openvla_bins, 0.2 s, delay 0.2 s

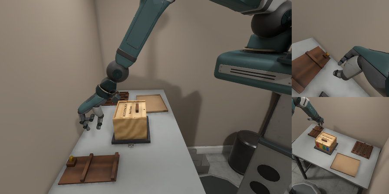R -203 115 532, 2 91 42, -99 7 -12, 12, tips 15 29 124, 15 67 126, 6 44 74. Base. Camera 1254, -1 -91 -42

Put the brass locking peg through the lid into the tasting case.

109 148 122 128 124 126 35 128 128 128 128 128 128 128 128 128 128 128 128
